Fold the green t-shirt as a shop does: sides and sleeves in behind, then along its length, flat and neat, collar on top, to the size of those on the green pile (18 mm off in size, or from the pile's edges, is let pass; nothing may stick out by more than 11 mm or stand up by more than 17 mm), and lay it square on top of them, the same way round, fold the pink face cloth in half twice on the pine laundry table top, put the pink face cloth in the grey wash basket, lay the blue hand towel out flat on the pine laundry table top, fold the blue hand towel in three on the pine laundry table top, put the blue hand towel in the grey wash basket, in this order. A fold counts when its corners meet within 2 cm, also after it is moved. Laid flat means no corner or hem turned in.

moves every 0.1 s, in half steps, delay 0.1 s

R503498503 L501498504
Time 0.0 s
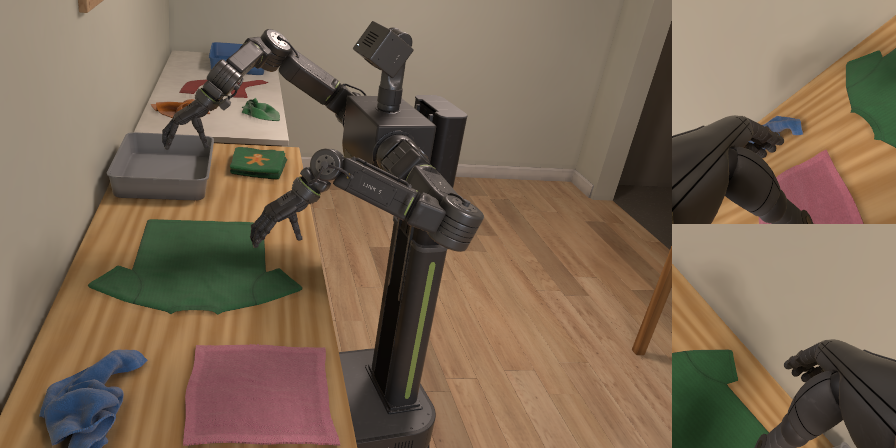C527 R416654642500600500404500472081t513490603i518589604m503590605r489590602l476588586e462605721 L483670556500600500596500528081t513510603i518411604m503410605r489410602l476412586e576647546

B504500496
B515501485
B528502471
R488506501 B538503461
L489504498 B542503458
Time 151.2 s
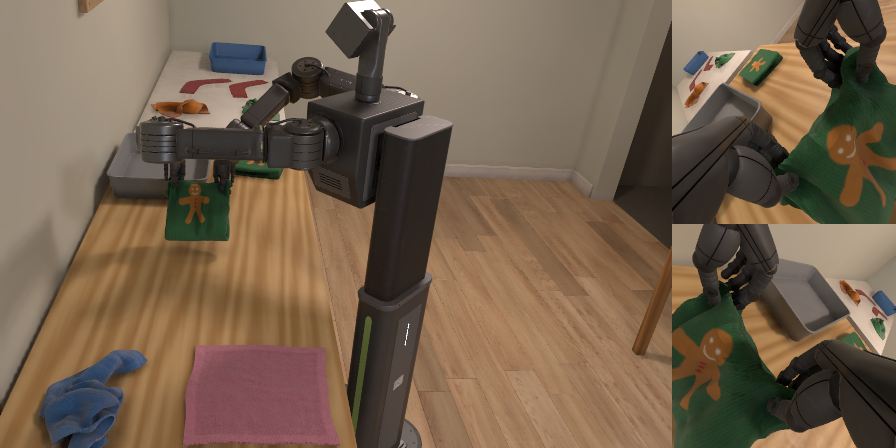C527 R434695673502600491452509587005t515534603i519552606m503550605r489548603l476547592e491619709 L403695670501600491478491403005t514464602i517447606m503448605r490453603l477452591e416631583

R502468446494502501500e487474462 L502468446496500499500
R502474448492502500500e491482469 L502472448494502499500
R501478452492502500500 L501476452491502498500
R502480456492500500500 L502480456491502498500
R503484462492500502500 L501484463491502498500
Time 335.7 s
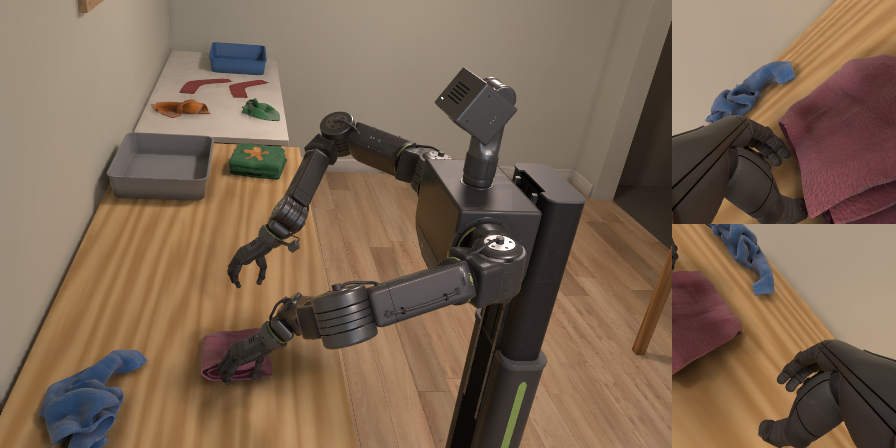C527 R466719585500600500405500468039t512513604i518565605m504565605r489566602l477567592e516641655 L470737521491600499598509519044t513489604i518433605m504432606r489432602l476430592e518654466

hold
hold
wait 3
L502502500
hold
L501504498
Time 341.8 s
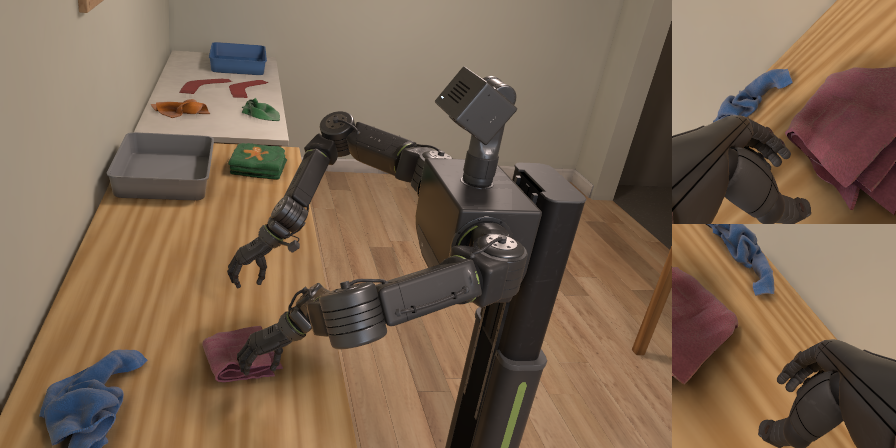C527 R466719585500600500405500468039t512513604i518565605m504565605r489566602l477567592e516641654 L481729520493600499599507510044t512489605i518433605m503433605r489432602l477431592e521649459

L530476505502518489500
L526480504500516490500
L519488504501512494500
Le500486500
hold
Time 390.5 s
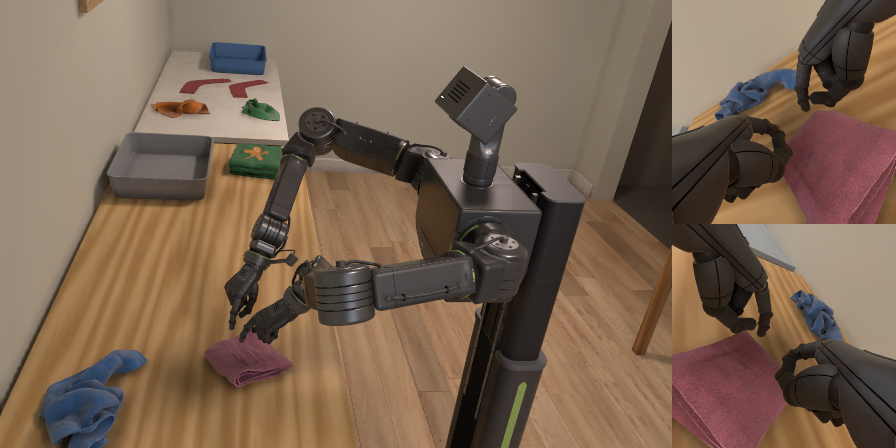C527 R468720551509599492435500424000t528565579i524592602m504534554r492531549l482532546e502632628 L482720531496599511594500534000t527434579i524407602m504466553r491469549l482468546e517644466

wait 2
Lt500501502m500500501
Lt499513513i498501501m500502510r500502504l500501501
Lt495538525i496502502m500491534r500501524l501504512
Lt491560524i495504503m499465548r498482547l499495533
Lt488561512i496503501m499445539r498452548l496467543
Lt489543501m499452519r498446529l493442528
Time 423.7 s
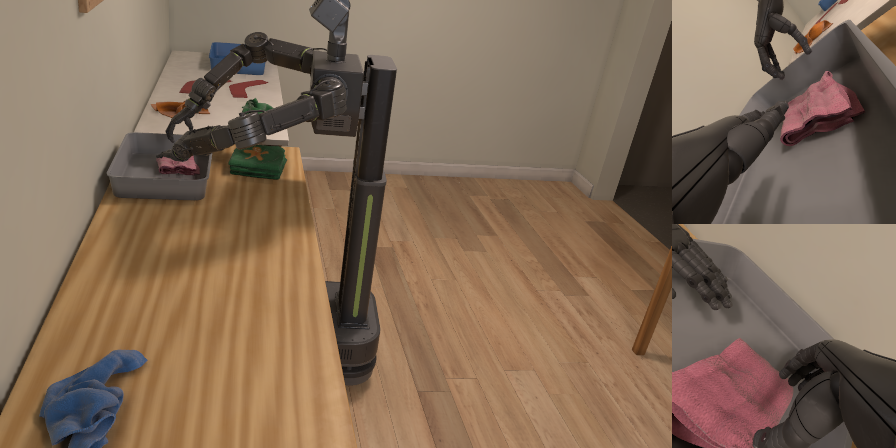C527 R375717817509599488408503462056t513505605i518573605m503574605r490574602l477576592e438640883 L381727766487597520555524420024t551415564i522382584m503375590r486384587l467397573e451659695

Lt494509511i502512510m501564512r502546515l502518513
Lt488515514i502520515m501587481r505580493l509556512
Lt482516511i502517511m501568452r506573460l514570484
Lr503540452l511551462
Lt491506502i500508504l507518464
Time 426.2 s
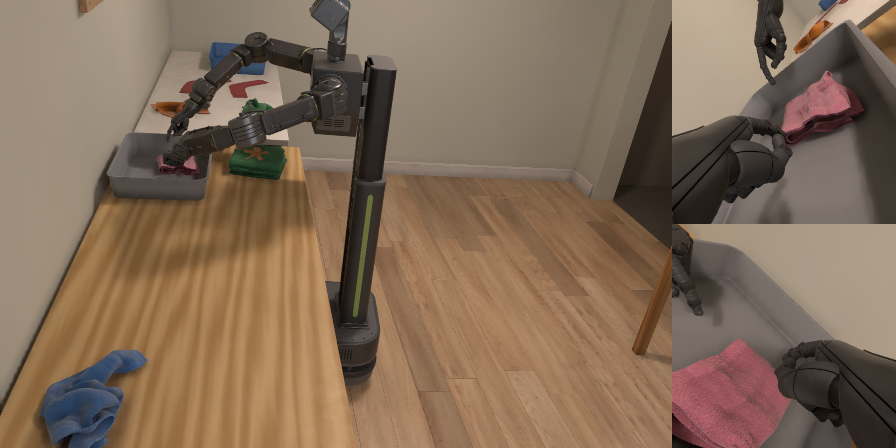C527 R375717817509599488408504462000t528566579i524593601m504534554r492531551l482531547e438640883 L381727766487597520555524420000t527434579i524408602m504466554r492468550l481469546e451659695

R525500486510490500500r500500499e492488483 L497504505
R529500483514488499500 L495504505502504501500
R530500480514486499500 L495506505
R532500480516484498500 L496508507502504501500
R534502478516482498500 L494508508500504502500
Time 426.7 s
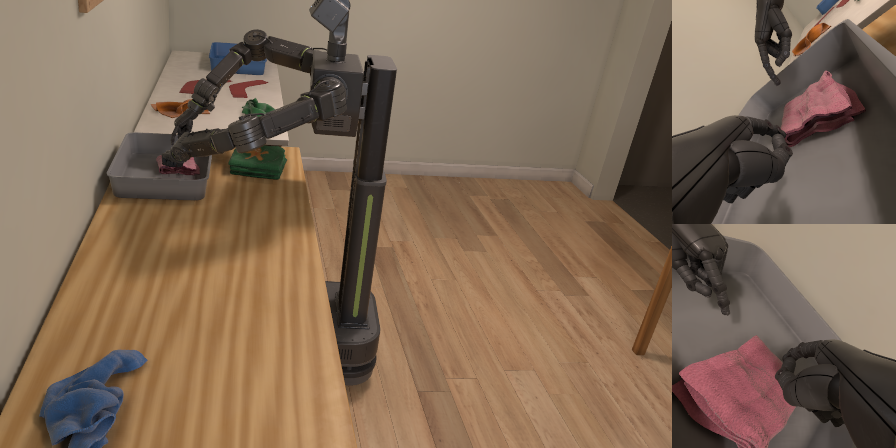C527 R380717814510599497411508455000t528566579i524593601m504534554r492532549l482531546e436637881 L380729767486597521553525419000t527434579i524408602m504466554r492468550l481469546e451662696

R533504476518480500500 L494510510500506502500
R533506474518480500500 L492510508500506502500
R530506472520478499500 L494512508500506500500
R529508468522476499500 L494512508500506500500
R527508465524472498500 L494512508500506500500
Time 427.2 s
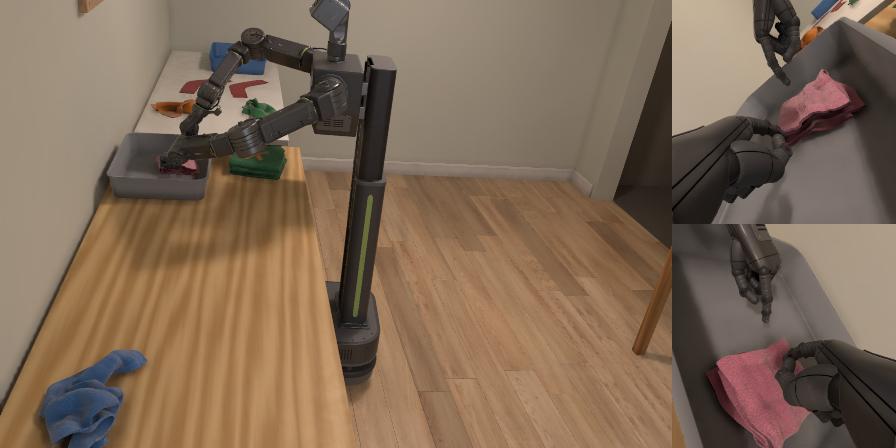C527 R387718809510599513419516443000t528566579i524593601m504534554r492532549l482531546e434634875 L378731768487597522550526417000t527434579i524408602m504466554r492468550l481469546e450667699

R524510461527470500500 L493514506500506502500
R521512460527466500500 L493516506500508502500
R520514462527468500500 L495516503
R517516469523472501500 L495516505500506500500
R515518476519478502500 L497514505
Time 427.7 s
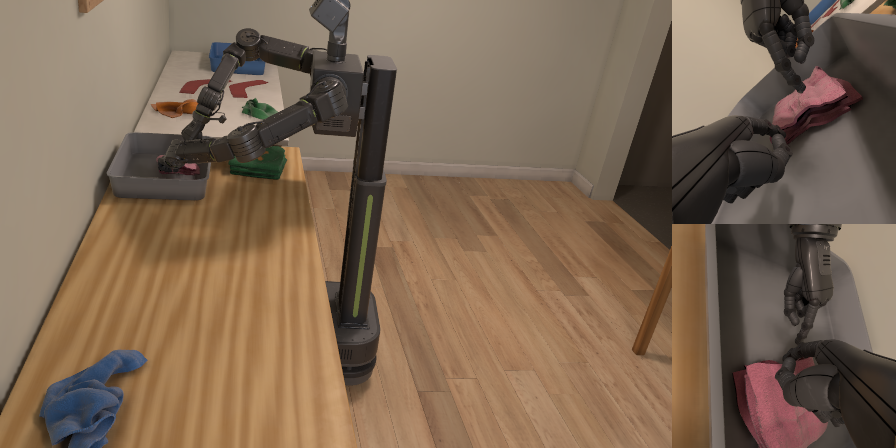C527 R391721801504594535435529430000t528566579i524593601m504534554r492532549l482531546e431633862 L376735769488596523545526415000t527434579i524408602m504466554r492468550l481469546e449672703

R511518485513484501500 L496512507500504500500
R508520492506490501500 L496510507
R505522497 L496510507
R504526499e498528499 L498510509
R504530501e496538499 L498510509
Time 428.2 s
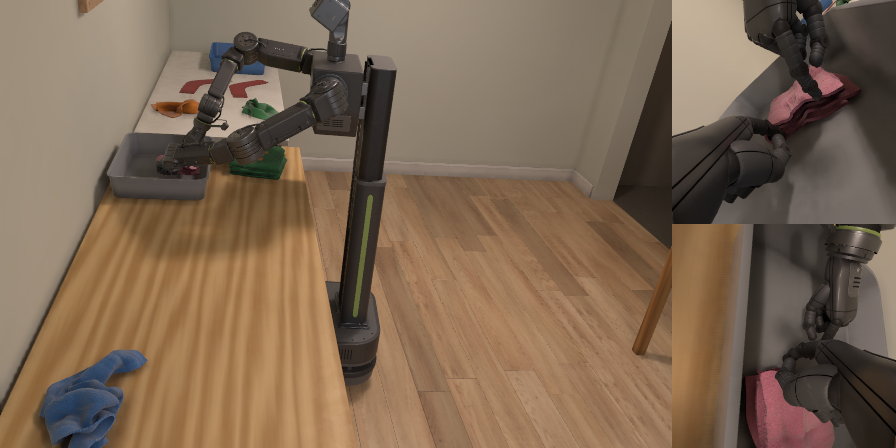C527 R393726798500591542442535426000t528566579i524593601m504534554r492532549l482531546e429635855 L374738771488596524543526414000t527434579i524408602m504466554r492468550l481469546e448675706

R504532501e499536504 L498508509
R502530501 L499506506
R502526501 L501506506
L501500504
hold
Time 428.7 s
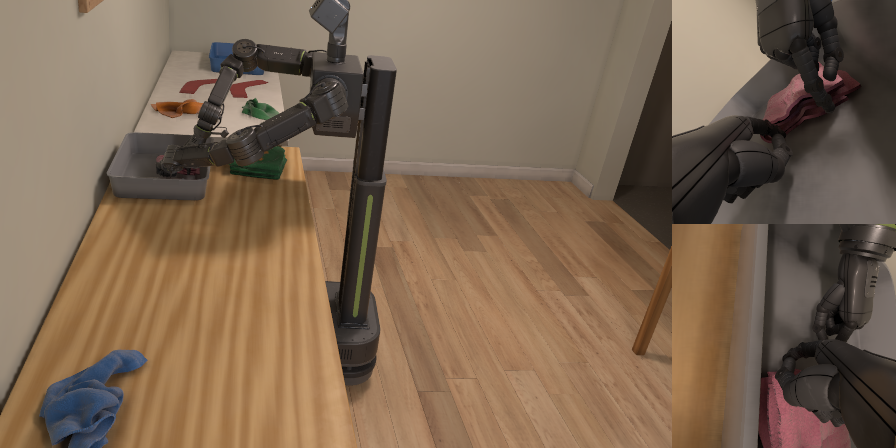C527 R393733798500591542442534426000t528566579i524593601m504534554r492532549l482531546e429642855 L373740772488596524543526414000t527434579i524408602m504466554r492468550l481469546e448677708

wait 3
R500498502
hold
R501500504
R500500502
hold
hold
R502498501
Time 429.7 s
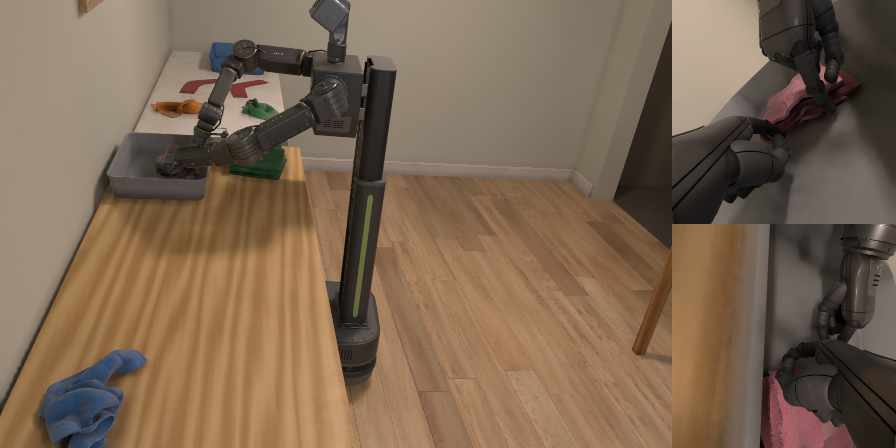C527 R393733799500591542442534426000t528566579i524593601m504534554r492532549l482531546e429642855 L373740772488596524543526414000t527434579i524408602m504466554r492468550l481469546e448677709

hold
R503498503
R502498508
R502498510 L500498502
R501500512
R501500512 L500498502498500500500
R501500512 L500498502
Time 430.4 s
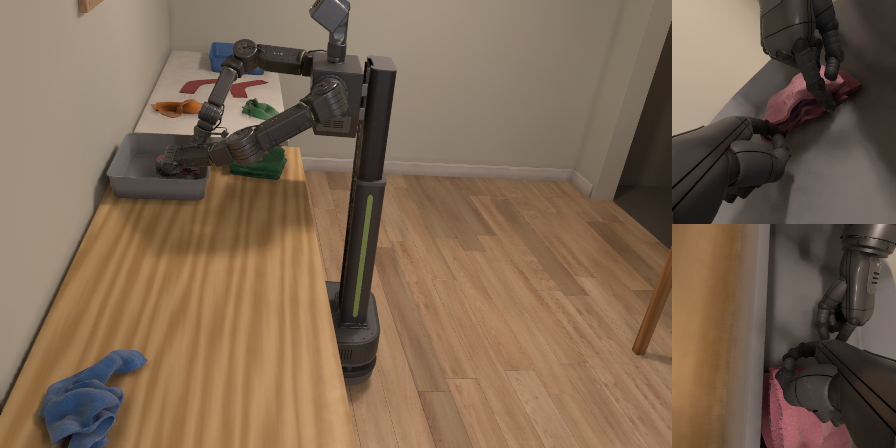C527 R393733800500591542442534426000t528566579i524593601m504534554r492532549l482531546e429642856 L373740772488596524543526414000t527434579i524408602m504466554r492468550l481469546e448677709

R502500510 L501498504
R502502510 L501498504
R502504508 L499498504
R501504506 L499498504
R501502504
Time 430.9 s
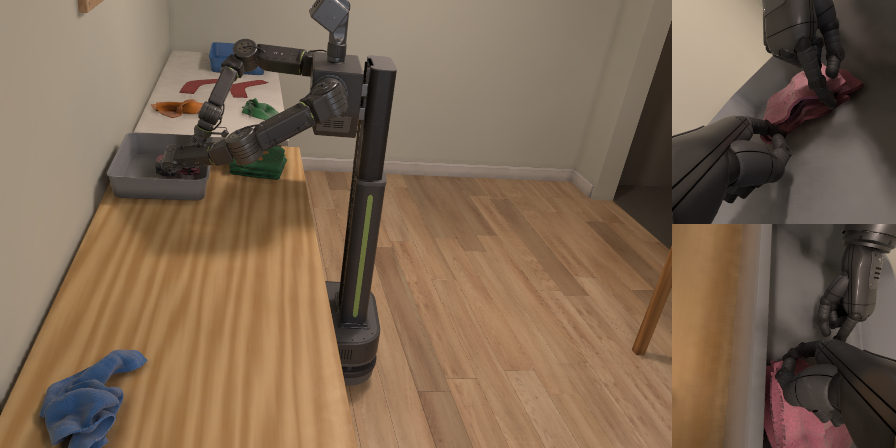C527 R392734802500591542442534426000t528566579i524593601m504534554r492532549l482531546e429642858 L373740773488597523543526414000t527434579i524408602m504466554r492468550l481469546e447677710

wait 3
R502500501i499499501
hold
R502502501
hold
Ri500499500
hold
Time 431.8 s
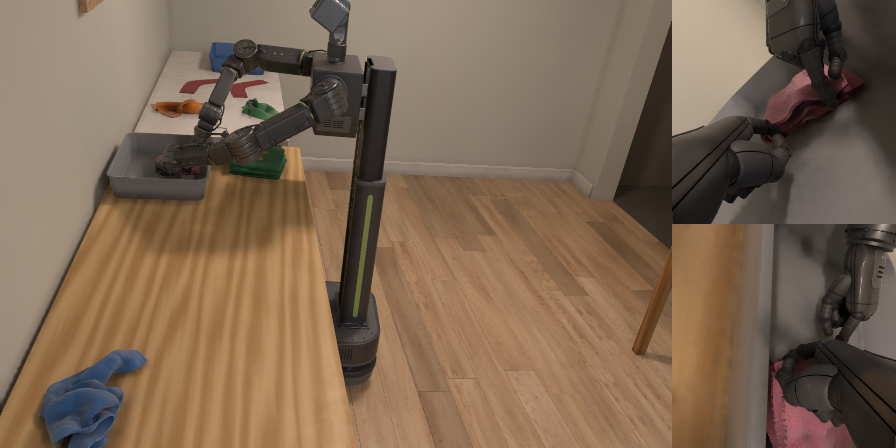C527 R392734802500591542442534426000t528566579i524592602m504534554r492532549l482531546e429643858 L373740773488597523543526414000t527434579i524408602m504466554r492468550l481469546e447677710

L502498501
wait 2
Ri501499500 L503498503
R503502503 L501498506
L500498510
L500498510
L501498512
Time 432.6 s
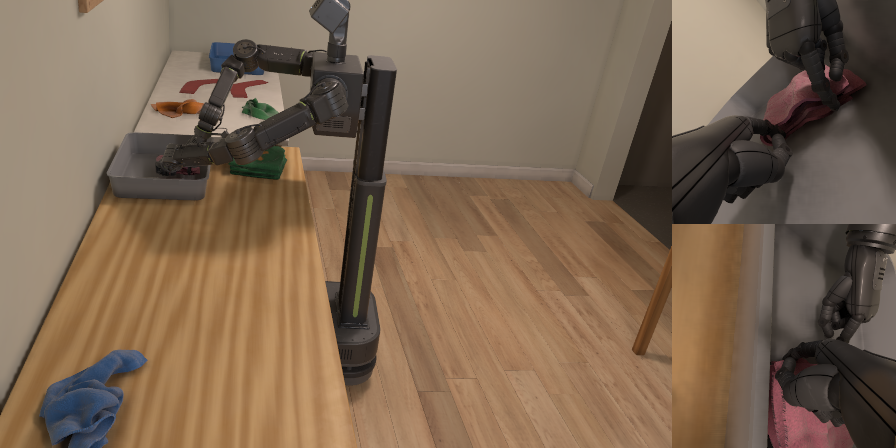C527 R392734803500591542442534426000t528566579i524592602m504534554r492532549l482531546e429643858 L372740774488597523543526414000t527434579i524408602m504466554r492468550l481469546e447677711

R502502501 L501498512502498500500
L500498510
L502500510e495496514
L502500508e495496514
L501500506
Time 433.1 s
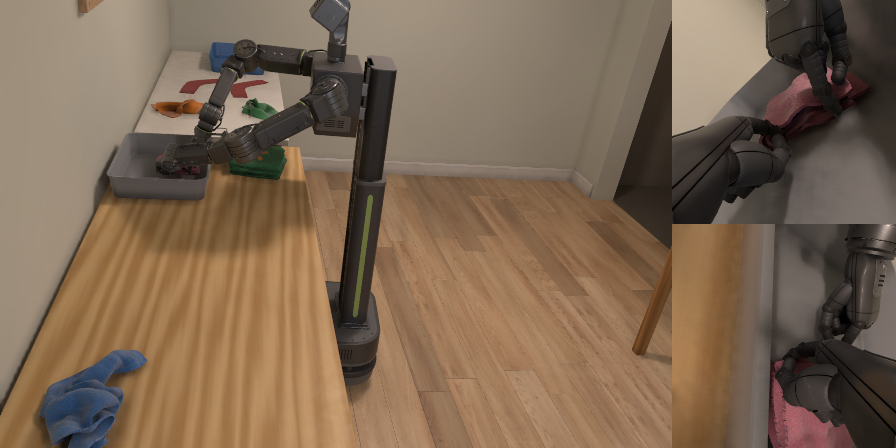C527 R392734803500591542442534426000t528566579i524592602m504534554r492532549l482531546e429643858 L372741777488596524544526414000t527434579i524408602m504466554r492468550l481469546e446677712

L501504506
R502504501i500500501
L501502504
R502502501
hold
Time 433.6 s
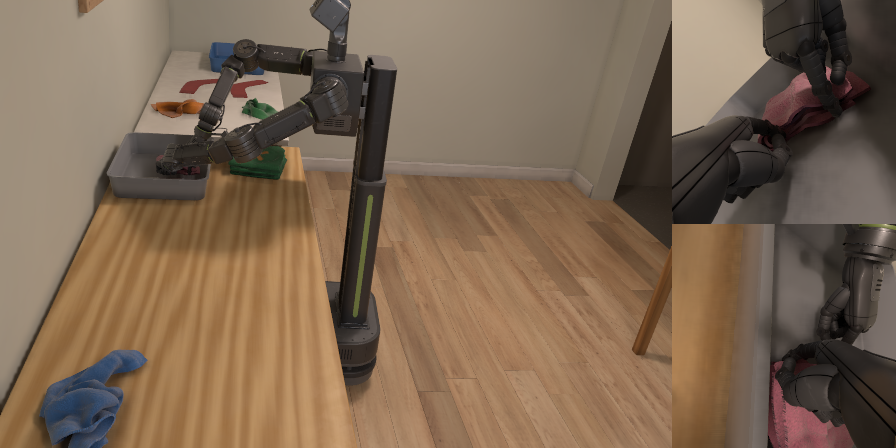C527 R392734803500591541442534426000t528566579i524592603m504534554r492532549l482531546e429643858 L372741777488596524544526414000t527434579i524408602m504466554r492468550l481469546e446677714

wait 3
L502498500
Ri501501499
R502502501
hold
hold
L500500502498500500500
hold
L501502504498502500500
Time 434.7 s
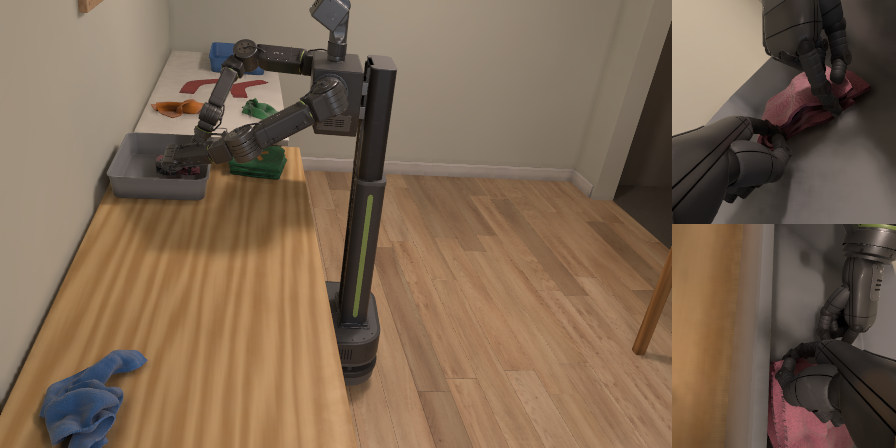C527 R392734803500591542442534426000t528566579i524592602m504534554r492532549l482531546e429643858 L372741777488597523544526414000t527434579i524408602m504466554r492468550l481469546e446677714

hold
R502502501i500501500
hold
Li499501499
hold
hold
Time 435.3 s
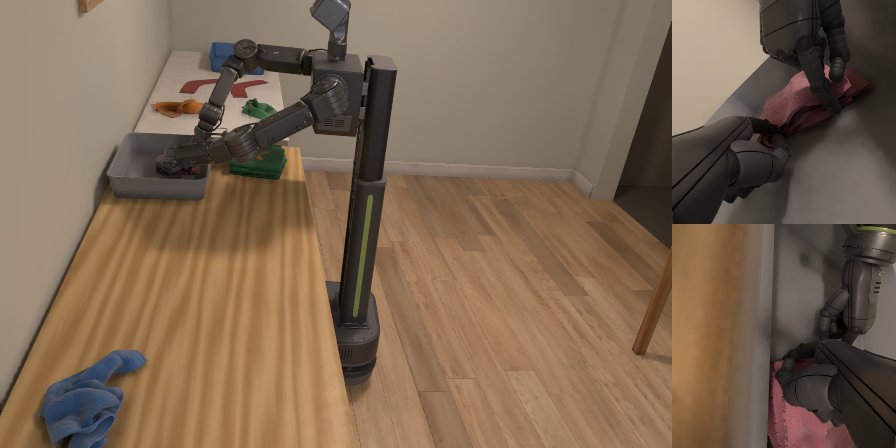C527 R392734803500591542442534426000t528566579i524592602m504534554r492532549l482531546e429643858 L372742778488597523543526414000t527434579i524408602m504466554r492468550l481469546e446677715

Ri500501499
L498500500i500501501
L496500501
L496502501
Ri500501500 L496502499i500501501
R502502501 L496502499
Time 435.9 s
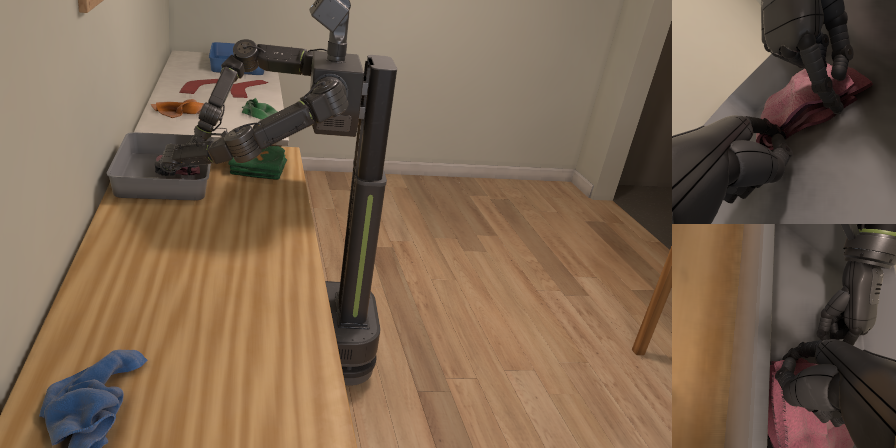C527 R392735803500591542442534426000t528566579i524592601m504534554r492532549l482531546e429643858 L371742778488597523543526414000t527434579i524408602m504466554r492468550l481469546e445677716

L496502499i500501501
L494502499
L494502501i500502501
L494500501
Ri501501500 L496500499i499503501
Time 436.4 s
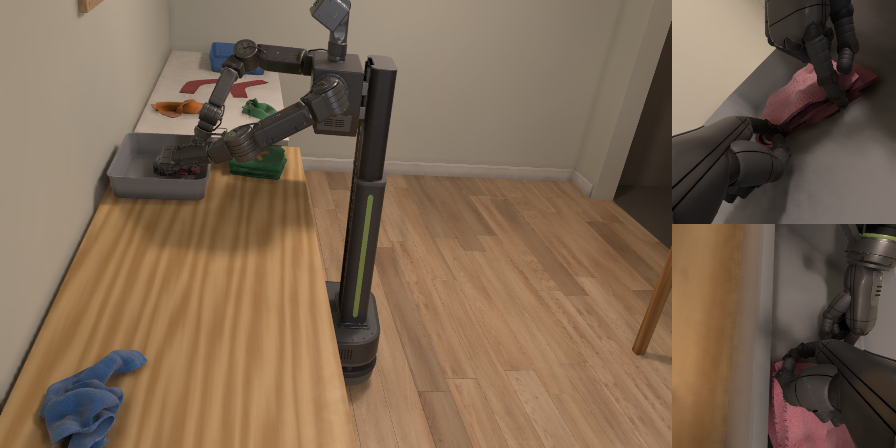C527 R392734803500591542442534426000t528566579i524592602m504534554r492532549l482531546e429643858 L369742777488597523543526414000t527434579i525406602m504466554r492468550l481469546e445678718

L496500499
L496502499i499503501
L496502499i499503501
L496500499i498504501
L496500499
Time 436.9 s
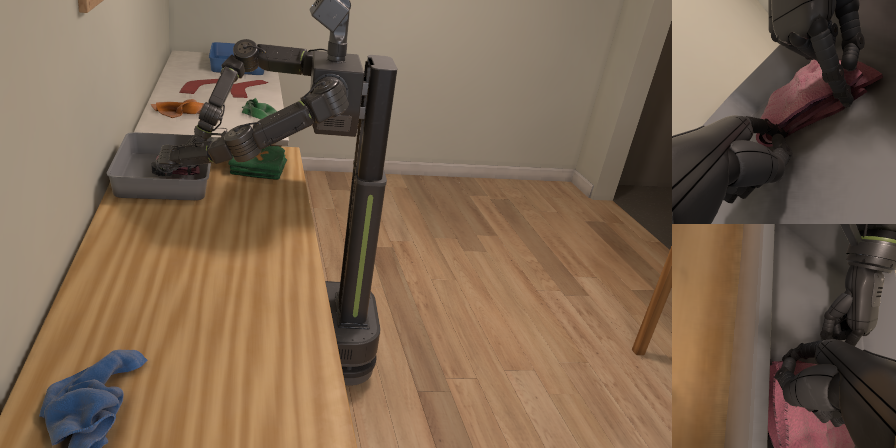C527 R392734803500591542442534426000t528566579i524593602m504534554r492532549l482531546e429643858 L368742777488597523543526414000t527434579i525407602m504466554r492468550l481469546e444678720

L496500499
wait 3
Li498502501
hold
L500498500
L500494500i498501501
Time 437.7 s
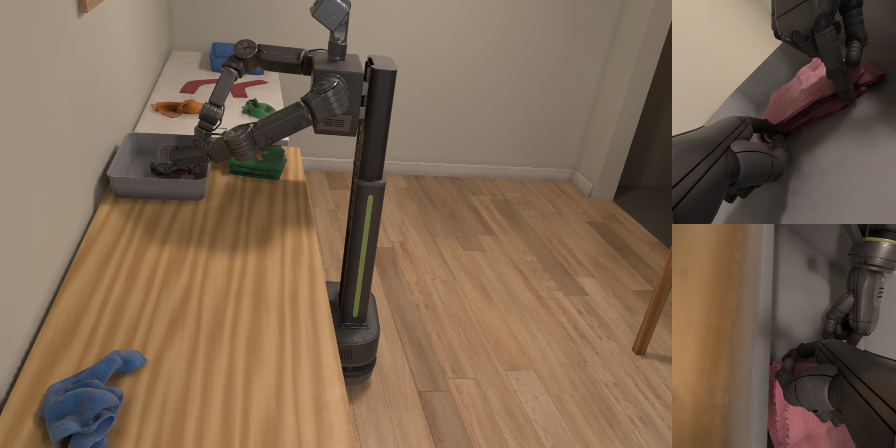C527 R392734803500591542442534426000t528566579i524593602m504534554r492532549l482531546e429643858 L367742777488597523543526414000t527434579i524409602m504466554r492468550l481469546e444678721

L502492500
L504492501i499500500
L505492503
L506494507
L506494509i501499499
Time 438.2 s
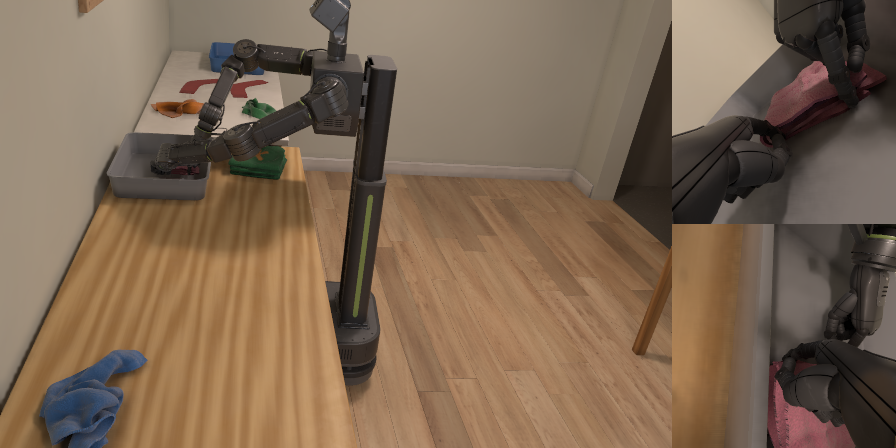C527 R392734803500591542442534426000t528566579i524592602m504534554r492532549l482531546e429643858 L367741777488597523543526414000t527434579i523409603m504466554r492468550l481469546e444678719

L507496511
L506500507
L505504505i501499500
Ri501500499 L503506503
L503504503
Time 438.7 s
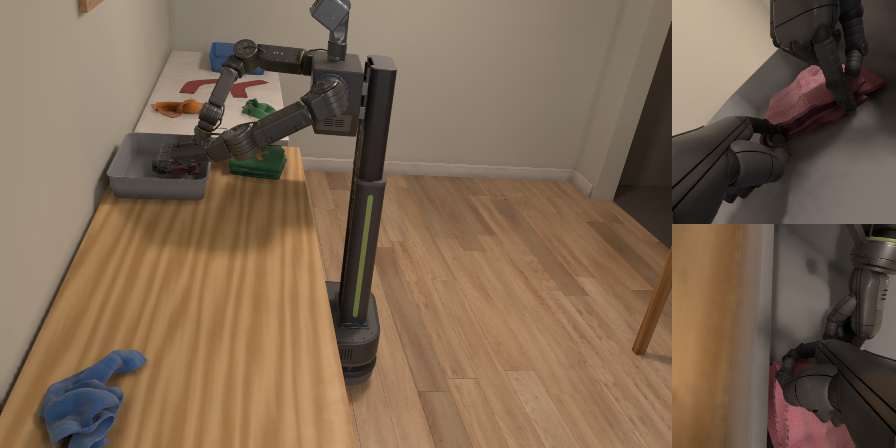C527 R392734803500591542442534426000t528566579i524592602m504534554r492532549l482531546e429643858 L368741779488597523543526414000t527434579i524408602m504466554r492468550l481469546e444677719

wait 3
Ri500500501
R502502501
L502500501
R502504501
hold
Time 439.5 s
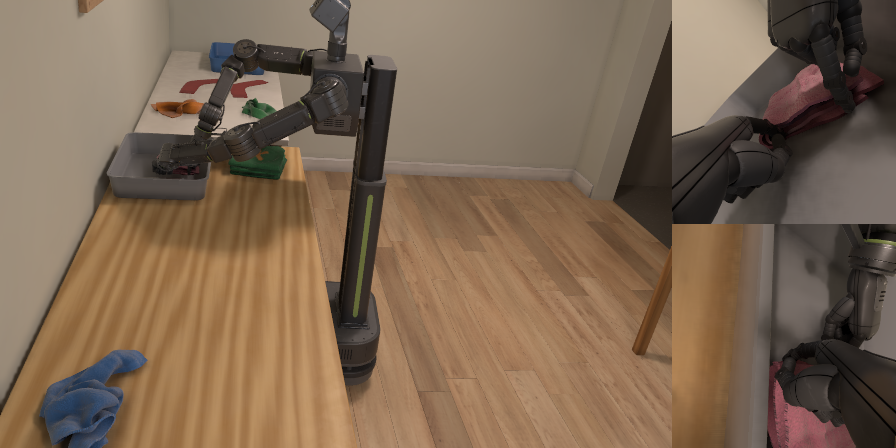C527 R392734803500591542442534426000t528566579i524592602m504534554r492532549l482531546e429643858 L368742779488597523543526414000t527434579i524407602m504466554r492468550l481469546e444678720

L502502501i500501500
hold
R502502501
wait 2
R503504503
L500500500i500502501
R502502501 L496500501
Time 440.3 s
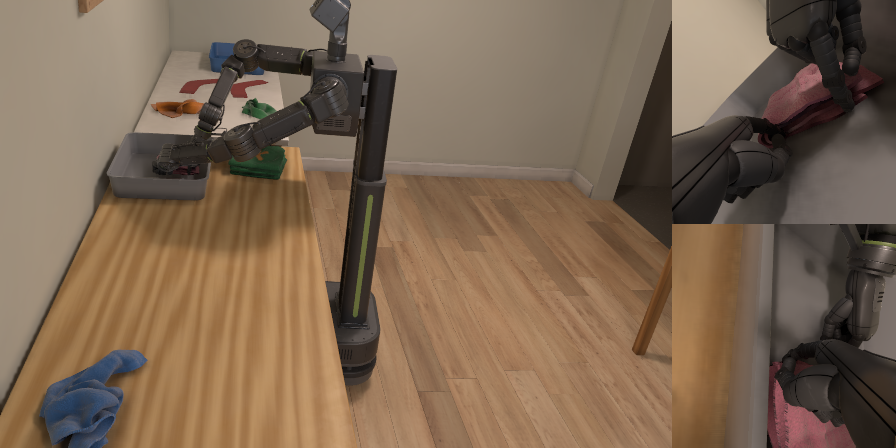C527 R392735803500591541442534426000t528566579i524592602m504534554r492532549l482531546e429643858 L368742779488597523543526414000t527434579i524407601m504466554r492468550l481469546e444678720

R502502501 L494500501
L494500499
L496500499
L496500499i499502501
Ri501500500 L496500499
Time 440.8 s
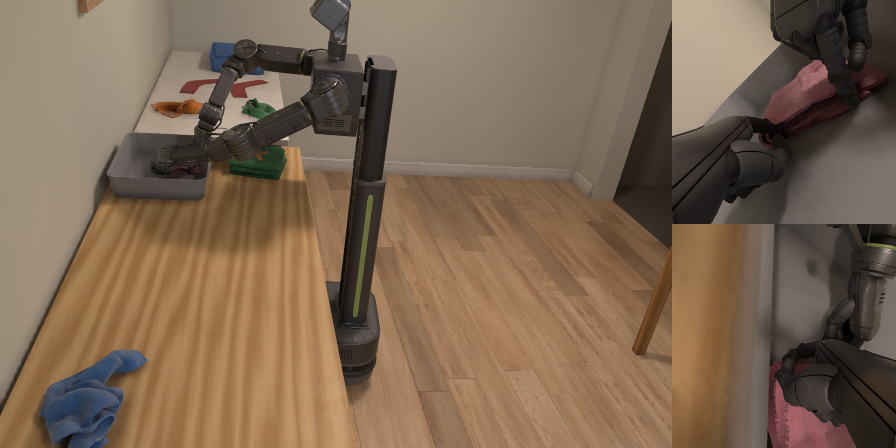C527 R392734803500591541442534426000t528566579i524592602m504534554r492532549l482531546e429643858 L367742779488597523543526414000t527434579i525407602m504466554r492468550l481469546e444678722

L494500499
L494500499
L494500499i498501501
L496500499
L496500499
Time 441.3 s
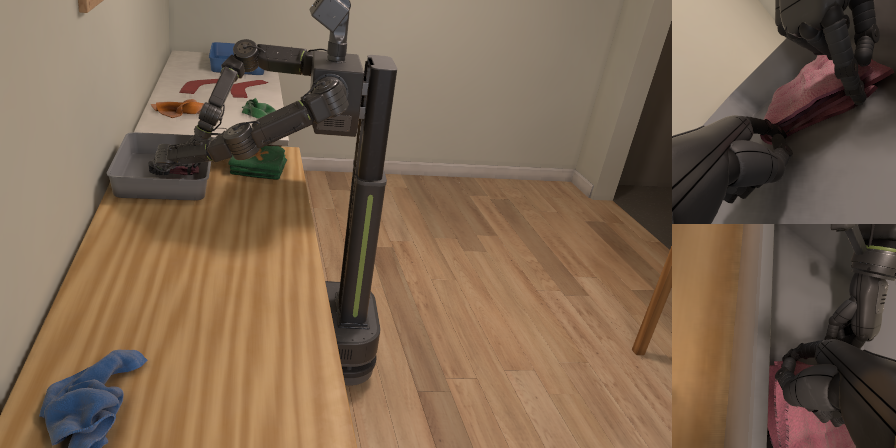C527 R392734803500591542442534426000t528566579i524592602m504534554r492532549l482531546e429643858 L365742779488597523543526414000t527434579i525408602m504466554r492468550l481469546e443679724

hold
Li499501500
hold
hold
L504494499i498501500
L506490499
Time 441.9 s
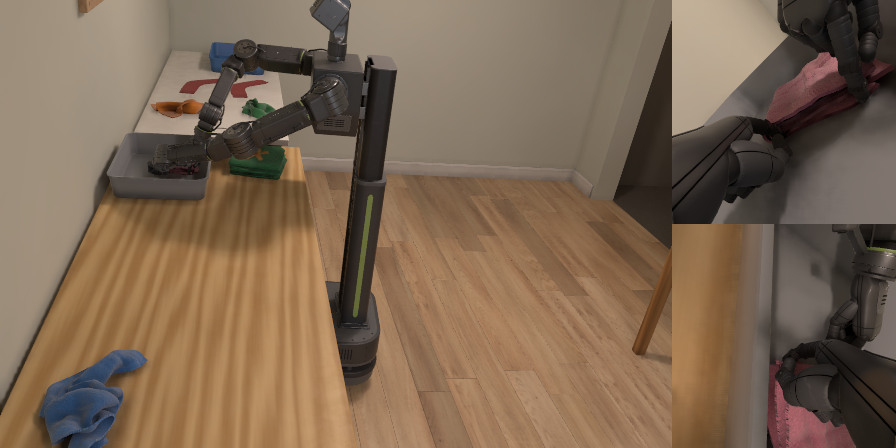C527 R392734803500591542442534426000t528566579i524592602m504534554r492532549l482531546e429643858 L365742779488597523543526413000t527434579i524408602m504466554r492468550l481469546e443679726

L505488495
L506490490
L506492482i501500500
L507492478i501499500
L511492477
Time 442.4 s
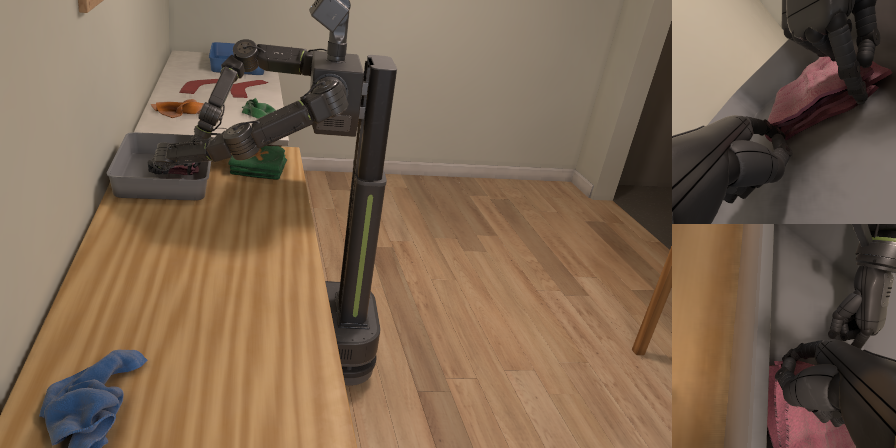C527 R392734803500591541442534426000t528566579i524592602m504534554r492532549l482531546e429643858 L365741776488597523543525414000t527434579i523409602m504466554r492468550l481469546e443678722

R504498499i501500499 L515492478
R503494497 L520492481
R504490493 L523490482
R502486483 L523486486
R503482477i500500501 L524484490
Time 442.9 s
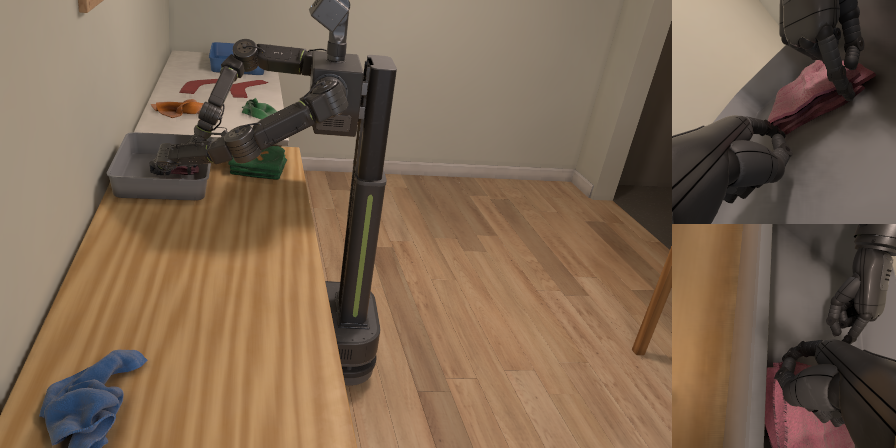C527 R392734802500591542442534426000t528566579i525592601m504534554r492532549l482531546e429642858 L369739771488597523543526414000t527434579i524408602m504466554r492468550l481469546e446677714

R499480480i499500501 L521486493
R498478490 L517488494
R495476497 L514490497
R494476501 L512492499
R492474502 L510492498
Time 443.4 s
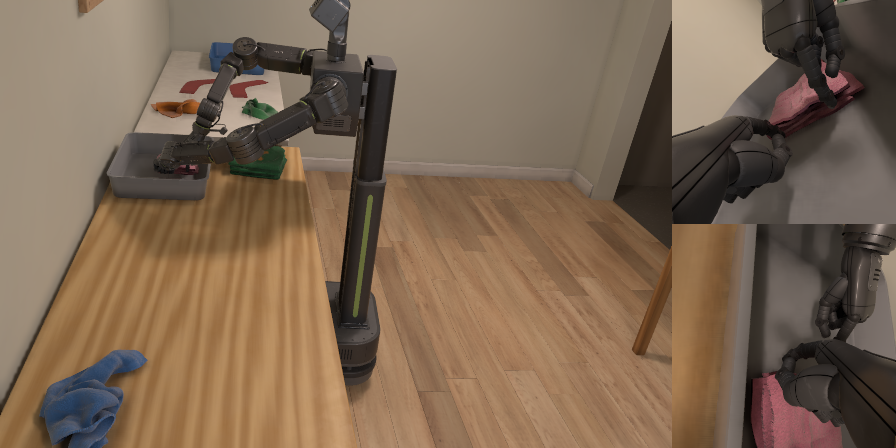C527 R391729799500591542442534426000t528566579i524592602m504534554r492532549l482531546e429640856 L372737770488597523543526414000t527434579i524408602m504466554r492468550l481469546e448675708

R492474502 L508494498
R490474502 L508494498
R492476502
R492478502 L506496501
R492478502
